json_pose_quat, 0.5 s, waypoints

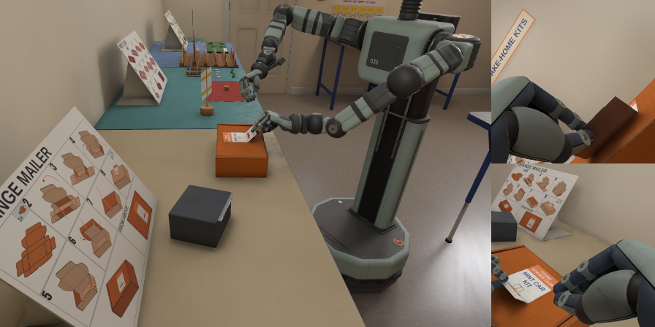R 594 -166 965, 25 62 -74, 96 -10 25, 0, tips 13 37 103, 19 44 106, 4 41 105, -10 42 102. L 655 -53 896, 72 -34 -60, -54 26 -80, 0, tips 14 -34 104, 14 -43 105, 5 -37 56, -8 -35 49. Base. Camera 1216 713 1318, -49 -71 -50, -84 55 4
{"right": {"position": [0.594, -0.166, 0.965], "rotation": [0.141, -0.663, -0.657, -0.331], "gripper": 0.000, "thumb": [0.013, 0.037, 0.103], "index": [0.019, 0.044, 0.106], "middle": [0.004, 0.041, 0.105], "ring": [-0.010, 0.042, 0.102]}, "left": {"position": [0.655, -0.053, 0.896], "rotation": [0.240, -0.479, 0.755, -0.378], "gripper": 0.000, "thumb": [0.014, -0.034, 0.104], "index": [0.014, -0.043, 0.105], "middle": [0.005, -0.037, 0.056], "ring": [-0.008, -0.035, 0.049]}, "base": [0.000, 0.000, 0.000]}

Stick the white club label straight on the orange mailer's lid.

{"right": {"position": [0.674, -0.099, 0.935], "thumb": [0.013, 0.038, 0.103], "index": [0.018, 0.042, 0.105], "middle": [0.004, 0.040, 0.105]}, "left": {"position": [0.653, -0.056, 0.896], "rotation": [0.234, -0.467, 0.763, -0.380], "thumb": [0.015, -0.037, 0.102], "index": [0.015, -0.040, 0.104], "middle": [0.005, -0.037, 0.057], "ring": [-0.008, -0.034, 0.050]}}
